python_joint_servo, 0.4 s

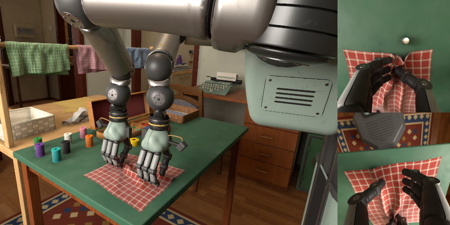R joints 95 3 -113 114 -65 -5 120, 350 34 31, 0 3 -100, 20 98 3, 37, tips 0 -28 145, 23 27 146, 0 27 147, -23 27 146. L joints 98 1 -123 86 -59 10 -106, 514 -7 17, 1 2 -100, -19 -98 -2, 8, tips 0 12 143, 23 -12 145, 0 -14 145, -23 -12 145. Torso joints 716. Base. Camera 98 567 389, 37 -89 -27, -92 -39 4
right.servo_j([1.657, 0.055, -1.972, 1.995, -1.141, -0.094, 2.103])
right.gripper.move(0.037)
right.move_thumb(0.000, -0.028, 0.145)
right.move_index(0.023, 0.027, 0.146)
right.move_middle(0.000, 0.027, 0.147)
right.move_ring(-0.023, 0.027, 0.146)
left.servo_j([1.718, 0.024, -2.149, 1.498, -1.022, 0.175, -1.855])
left.gripper.move(0.008)
left.move_thumb(0.000, 0.012, 0.143)
left.move_index(0.023, -0.012, 0.145)
left.move_middle(0.000, -0.014, 0.145)
left.move_ring(-0.023, -0.012, 0.145)
torso.move(0.716)
base.move(0.000, 0.000, 0.000)

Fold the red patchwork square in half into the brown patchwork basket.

right.servo_j([1.658, 0.055, -1.971, 1.994, -1.141, -0.092, 2.101])
right.gripper.move(0.038)
right.move_thumb(0.000, -0.029, 0.145)
left.servo_j([1.711, 0.024, -2.153, 1.493, -1.016, 0.174, -1.858])
left.gripper.move(0.016)
left.move_thumb(0.000, 0.017, 0.145)
left.move_index(0.023, -0.015, 0.147)
left.move_middle(0.000, -0.015, 0.147)
left.move_ring(-0.023, -0.016, 0.147)
